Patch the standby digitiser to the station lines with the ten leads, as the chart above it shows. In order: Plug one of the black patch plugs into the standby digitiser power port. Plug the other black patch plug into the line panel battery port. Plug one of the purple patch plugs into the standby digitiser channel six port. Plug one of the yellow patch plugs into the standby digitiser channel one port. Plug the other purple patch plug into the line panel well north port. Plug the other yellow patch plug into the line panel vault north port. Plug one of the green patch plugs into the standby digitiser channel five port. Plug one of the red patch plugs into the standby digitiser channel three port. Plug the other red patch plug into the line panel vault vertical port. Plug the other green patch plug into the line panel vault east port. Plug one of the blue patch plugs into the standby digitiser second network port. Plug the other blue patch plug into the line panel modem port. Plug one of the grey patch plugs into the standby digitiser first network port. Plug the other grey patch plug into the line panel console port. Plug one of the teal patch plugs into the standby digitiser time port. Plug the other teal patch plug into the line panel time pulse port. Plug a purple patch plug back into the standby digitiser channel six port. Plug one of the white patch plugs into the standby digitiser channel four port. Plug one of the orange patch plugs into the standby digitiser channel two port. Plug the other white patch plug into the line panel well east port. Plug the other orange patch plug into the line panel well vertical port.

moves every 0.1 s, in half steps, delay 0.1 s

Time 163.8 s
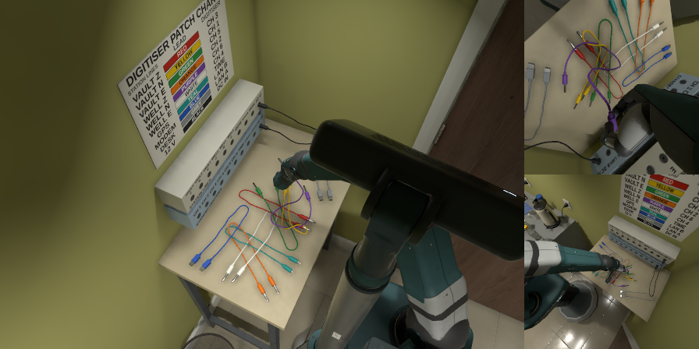C555 R508747422504548588446575462002t518534606i519557607m507545562e552636336

R421542525516450477500
R423534527510462484500
R429524527507474489500
R445514523503486495500
R463506515502494501500
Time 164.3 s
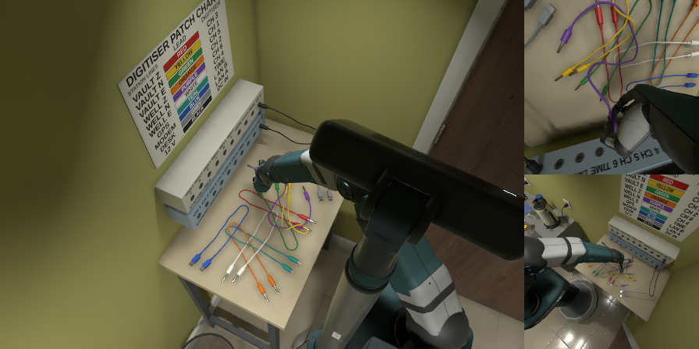C555 R486758430474539588480587455002t518534606i519557607m507545562e540649345

R482500508t502514493i502485490
Rt502510496i502489493
R498500499500500500500t501506498i501492495
hold
hold
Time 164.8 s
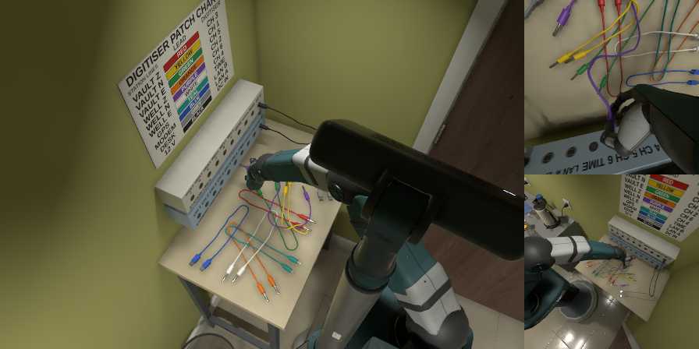C555 R481759432472539588481587455002t518534606i522557607m507545562e538653346

hold
hold
R497498503490510499500
R490496508480518499500
R487498509486512498500
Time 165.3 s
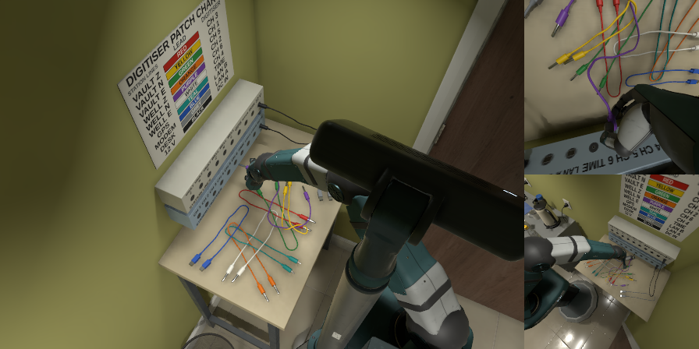C555 R481759432476544587479585452003t518533607i519557607m507545562e537654347

R490500506
R493498504
R493498502t502508497
R496500501
R498500501
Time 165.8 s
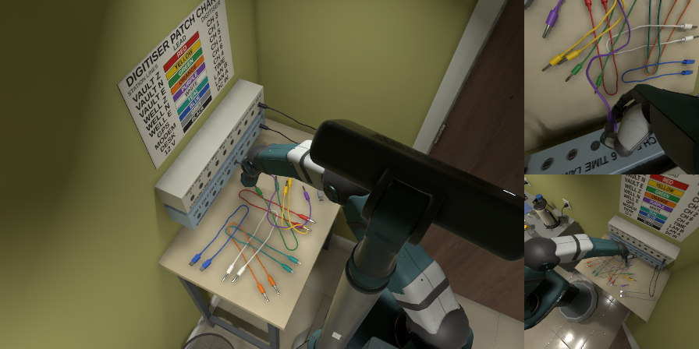C555 R479759434480547586478583449003t518533607i519557607m507545562e536656348

hold
hold
R491498504500500500500
R479498509498500499500
R476500512
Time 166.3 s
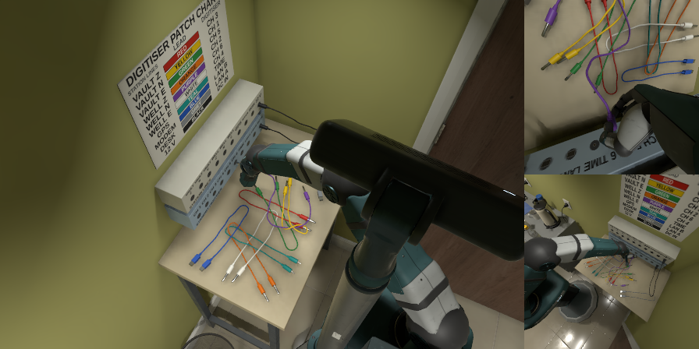C555 R477759434479547586478583449003t518533607i519557607m507545562e535657348

R476500512t502509496
R474500512499502502500t501511495i501490494
R474498514t501512494i502489493
Rt499514494i502487493
R488498507500500500500t499515493i501485491
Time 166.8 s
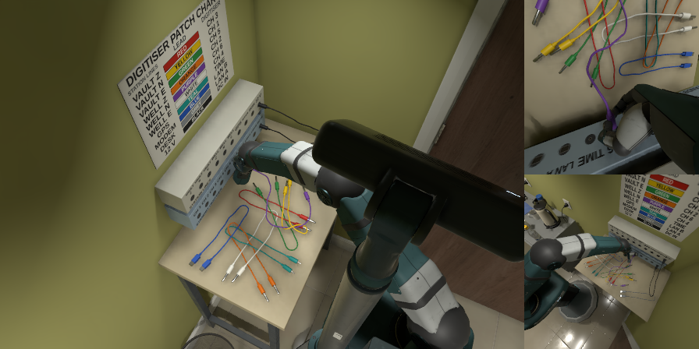C555 R472759437480549585477582448002t521534606i520557607m507545562e533661350

Rt498516493i497485490
hold
R493498502t499512494i501487492
R498498499t500504498i500495498
R502498499t500499500i500501500
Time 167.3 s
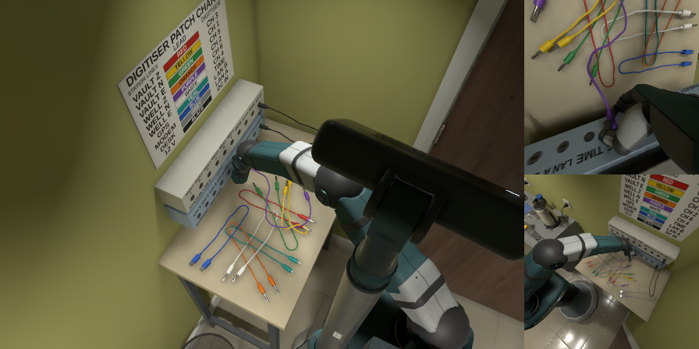C555 R471759437480549585477582447002t521534606i520557607m507545562e532662350

R503498497t500497500i501503500
R509500498500502500500t500497500i501503500
R516500494
R521500491500502500500
R523498490500502500500t500500499
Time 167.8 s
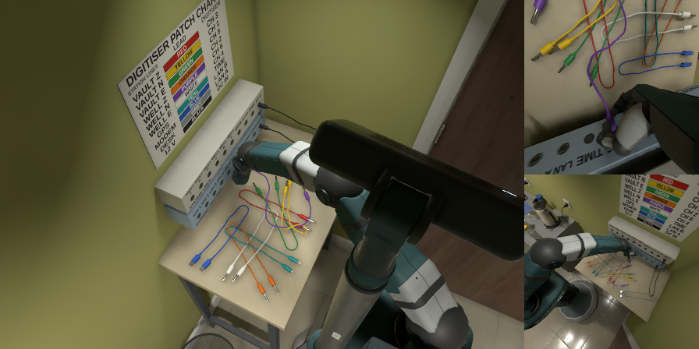C555 R473759436480549585477582448007t522530607i520560607m507545562e533660349

R523498491t498501499i499502500m500499504
R514500493m500498507
Rt497500500i498502500m500499508
R500500500m500499507
Rm500500505
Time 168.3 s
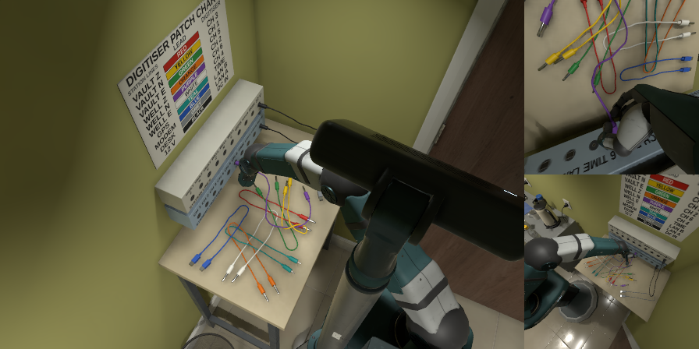C555 R477759434481549585476582448007t520531606i519562607m507544568e535657348

Rt499505501i500496501m499500504
hold
Ri500495500
Ri500495500
Rt500501500i501495500
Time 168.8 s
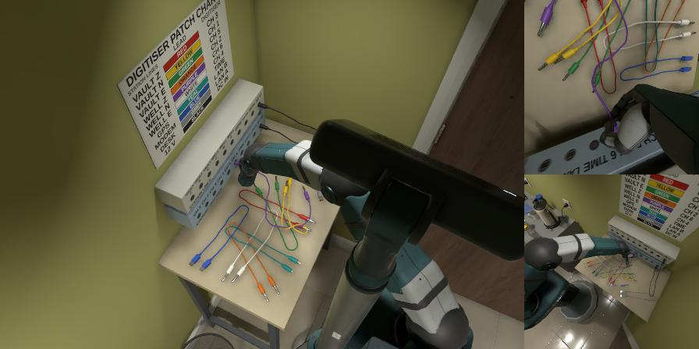C555 R477759434481549585476582448001t518535607i519559608m506544574e535657348

Rt500502500i501495500
Rt500498499
Rt501504496i501494496m500500499
Rt501510494i502490493m501500497
Rt501513493i502489492
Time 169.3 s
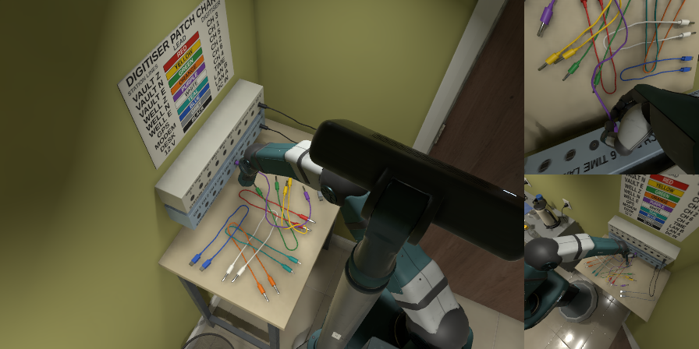C555 R477759434481549585476582448000t518535606i519553608m506544574e535657348

Rm500500497
Ri502489493m500500497
Rt501509496i502490495m500500497
R493498502t500506498i501493497m500500497
R486498507t500506497m500500497
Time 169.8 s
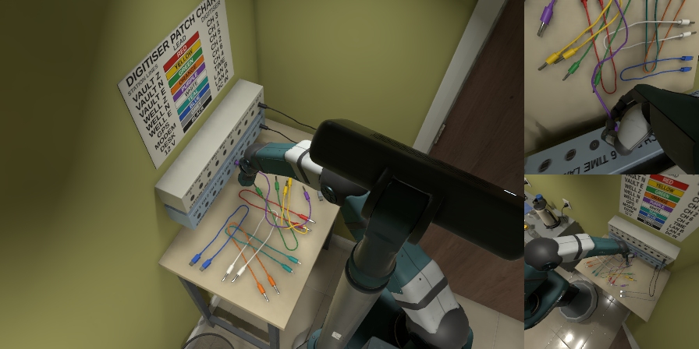C555 R477759434481549585476582448000t518538605i520552607m506544569e535657348

R481498510t500508496i501492495m500500497
R478498513t500510495i502490494m500500497
R480498511t500511495i502489494m500500497
R483498508502498501500t500513494i502488493
Rt500514493i502486492m500501498
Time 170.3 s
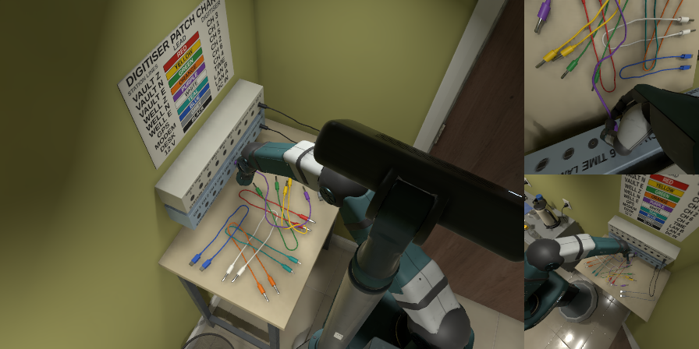C555 R475759435481549585476582447000t520537604i520552607m507544565e534659349

Rt500516492i503485490
hold
Ri503486491
R493498504t499510495i502492494m500500502
R500498500500502500500t498499500i500504499m500499504
R501500498t497493503i498512501m500499510
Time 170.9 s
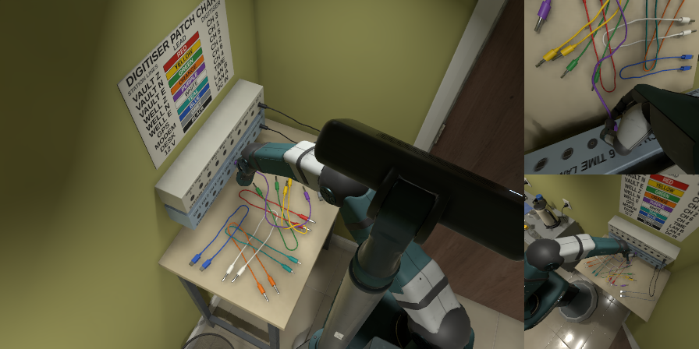C555 R475759435480549585477582448000t520537604i519552607m507545563e534659349

R501498498t497493501i498514501m500499506
R505496495500500500500t497493501
R509490488t497493501i499504500m500500502
R517484473t499496501m500500504
R525478461500498500500t501500500
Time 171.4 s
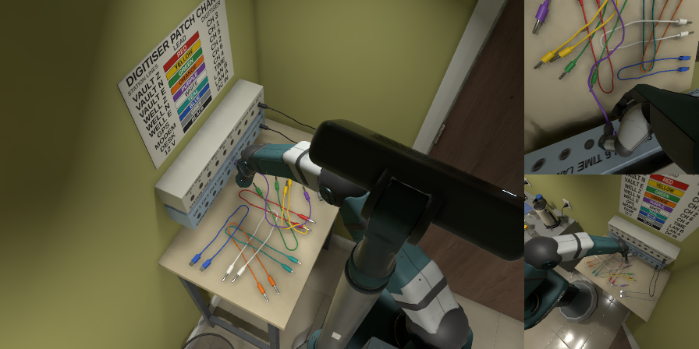C555 R475758433480549585477582448012t517528606i517566608m507543571e535656347

R526476455
R522480456
R513488472498498499500t500501500
R503496490
hold
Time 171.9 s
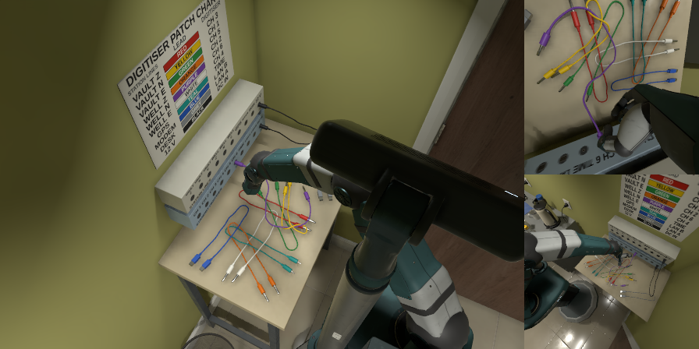C555 R481753422479549585477582447012t518528607i517566608m507543575e539647341

R500500500500500500500
R500500500
R504500499
R519496490496504499500
R539492479494510500500
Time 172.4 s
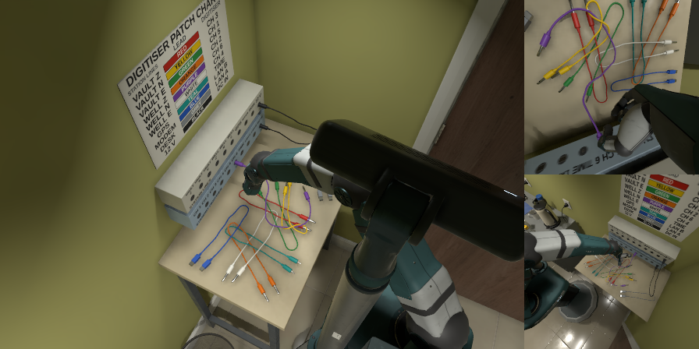C555 R481753422479549585477582447011t517528607i517566608m507543575e539647341

R565488465490518499500
R583484458488522499500
R573486465490520499500
R552492476492516500500
R528496489
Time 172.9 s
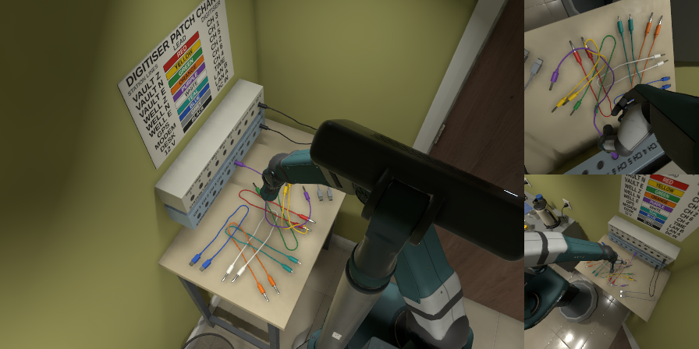C555 R498750413492556583469577445011t517528607i517566608m507543575e547638335

hold
hold
hold
R506504510496520507500
R512510524494540515500
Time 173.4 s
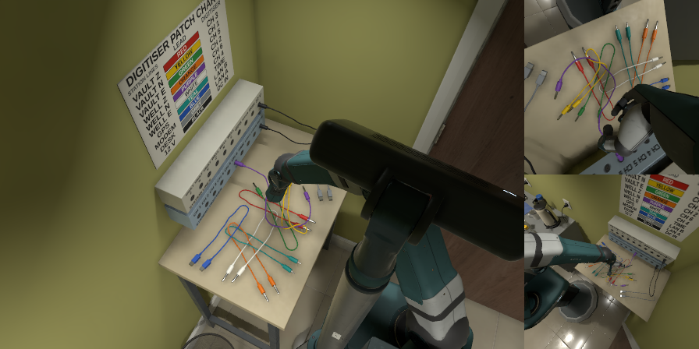C555 R502750412496558582466576445011t517528607i517566608m507543575e549636334

R519516540490564524500
R526518550488584532500
R529520555486592538500
R531522556487596542500
R533526556488596545500
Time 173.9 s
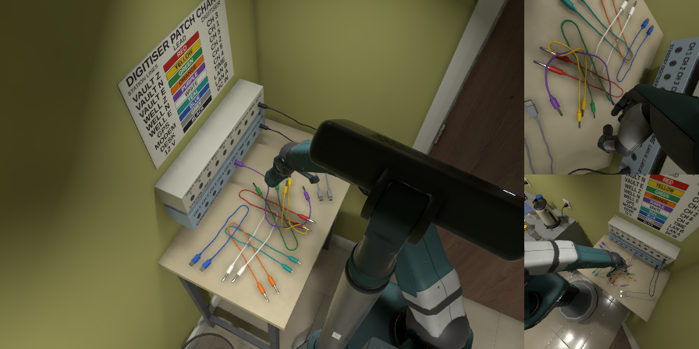C555 R510755424532571563418554481011t517528607i517566608m507543575e549642342

R533530556488594545500
R533540556489594549500
R532550552495588550500
R526566542503570546500
R519576530509550537500
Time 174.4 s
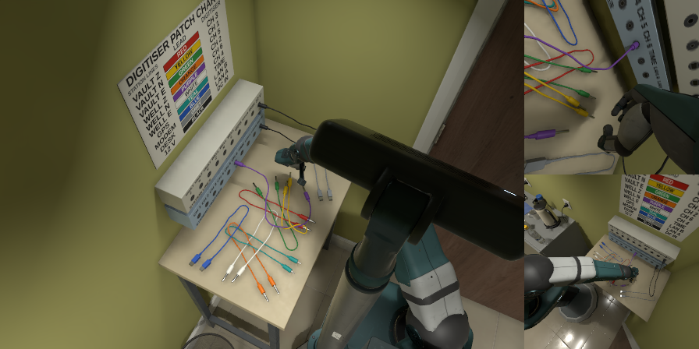C555 R519767438533591523418516555011t517528607i517566608m507543575e552651353

R511568515510528523500
R505552505510510511500
R502528499507502504500
hold
hold
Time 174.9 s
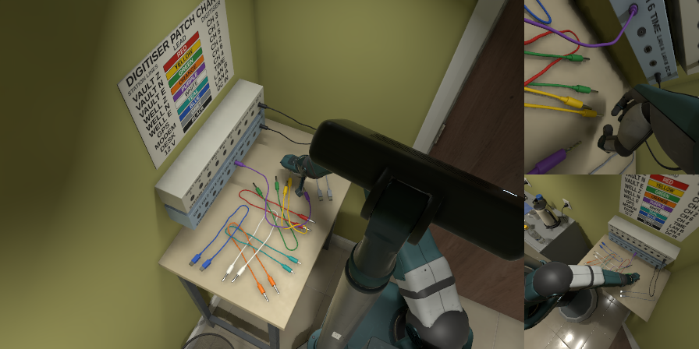C555 R520781441523594524428500570011t517528607i517566608m507543575e552660361

hold
R492510500513484491500
R484522498525468482500
R482526497531462477500
R484526498528466478500
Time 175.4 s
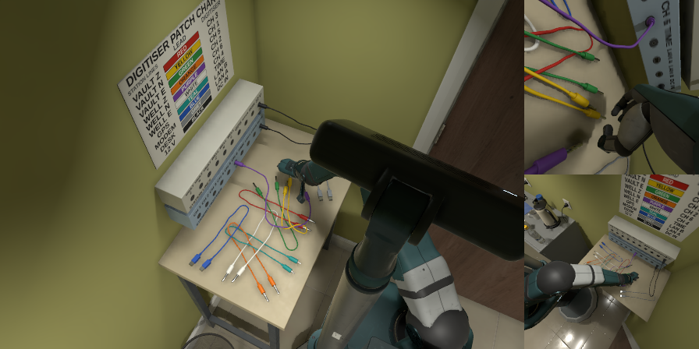C555 R518784441526588540418499557011t517528607i517566608m507543575e550662361

R490524497518480486500
R496522499
R500520500
R502518499
R509512496500502500500
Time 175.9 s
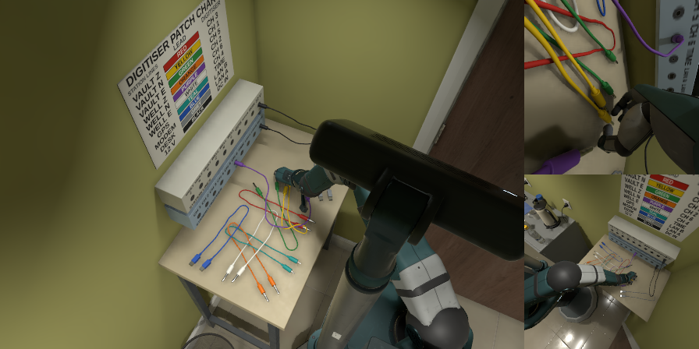C555 R517790441527581552411500546011t517528607i517566608m507543575e547669363

R517504496500504500500
R523500498
R521498499500504500500
R511486499
R499472498500500500500
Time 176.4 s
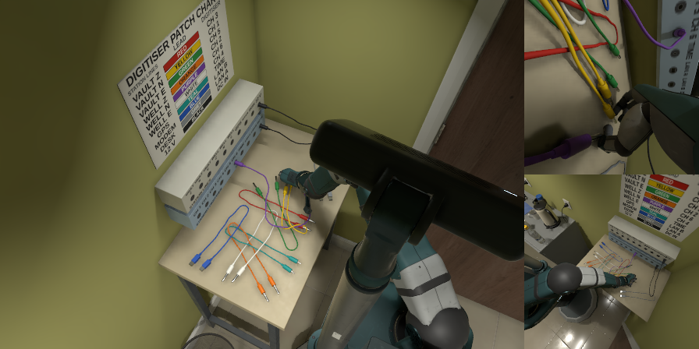C555 R521790441528581552413500549011t517528607i517566608m507543575e549668364

R490454489500498500500
R488448482500496500500
R493464488
R497488495
hold
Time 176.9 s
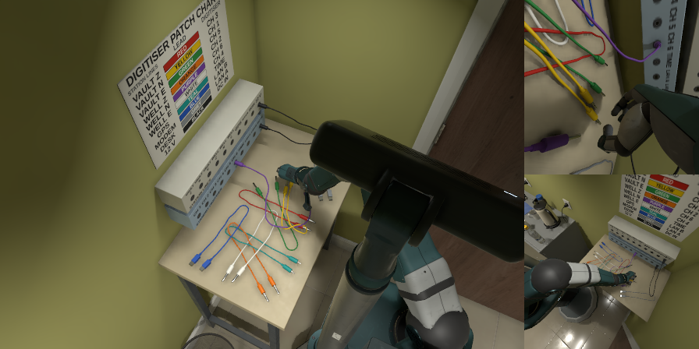C555 R519780438527581552412500547011t517528607i517566608m507543575e550660359

hold
R506500502489512510500t499495500i499504500
R509500504478528519500
R514500508465544530500
R517500506459558537500i500501500
